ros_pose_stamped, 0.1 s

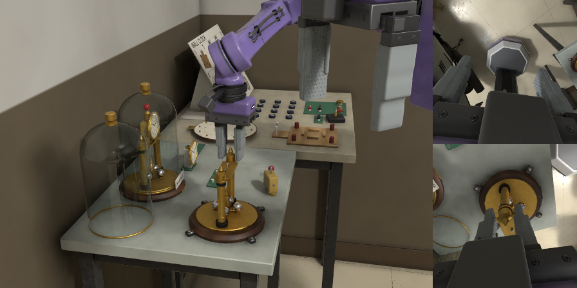R 391 -381 144, 0 0 -100, -67 74 0, 28. L 531 125 414, 0 0 -100, 0 -100 0, 94. Base. Camera 836 473 551, -40 -84 -37, -90 44 -2
right_pose: {position: {x: 0.3914, y: -0.3812, z: 0.1436}, orientation: {x: 0.359, y: -0.933, z: 0.001, w: 0.001}}
right_gripper: {position: 0.0277}
left_pose: {position: {x: 0.5311, y: 0.1252, z: 0.4141}, orientation: {x: -1.000, y: 0.000, z: 0.000, w: 0.000}}
left_gripper: {position: 0.0940}
base: {forward: 0.0000, left: 0.0000, turn_left: 0.000}

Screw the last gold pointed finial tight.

right_pose: {position: {x: 0.3916, y: -0.3811, z: 0.1435}, orientation: {x: 0.365, y: -0.931, z: 0.001, w: 0.001}}
right_gripper: {position: 0.0000}
left_pose: {position: {x: 0.5311, y: 0.1253, z: 0.4141}, orientation: {x: -1.000, y: 0.000, z: 0.000, w: 0.000}}
base: {forward: 0.0001, left: 0.0000, turn_left: 0.000}
